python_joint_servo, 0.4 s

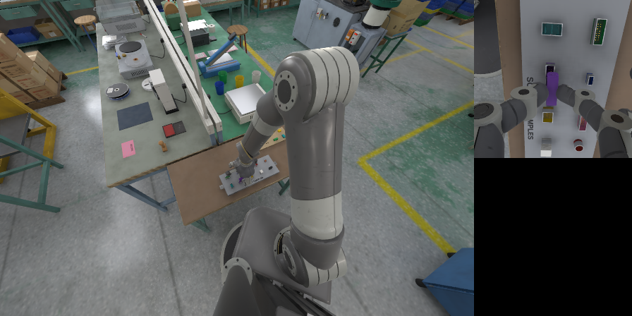R joints -34 34 8 132 -10 17 -3, 338 269 72, -3 4 -100, 70 72 1, 8, tips 0 -18 175, 30 95 176, 0 13 178, -30 95 177. Torso joints 832. Base. Head 20 60. Camera 2 180 884, 47 17 -87, 34 -94 0
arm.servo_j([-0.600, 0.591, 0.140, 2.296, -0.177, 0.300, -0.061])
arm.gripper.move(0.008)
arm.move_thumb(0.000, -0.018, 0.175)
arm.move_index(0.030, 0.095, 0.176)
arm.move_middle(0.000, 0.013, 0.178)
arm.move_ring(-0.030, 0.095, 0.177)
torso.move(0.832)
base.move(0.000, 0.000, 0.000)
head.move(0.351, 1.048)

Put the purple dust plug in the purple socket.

arm.servo_j([-0.594, 0.606, 0.149, 2.302, -0.169, 0.282, -0.059])
arm.gripper.move(0.000)
arm.move_thumb(0.000, -0.010, 0.173)
arm.move_middle(0.000, 0.001, 0.173)
arm.move_ring(-0.030, 0.094, 0.177)
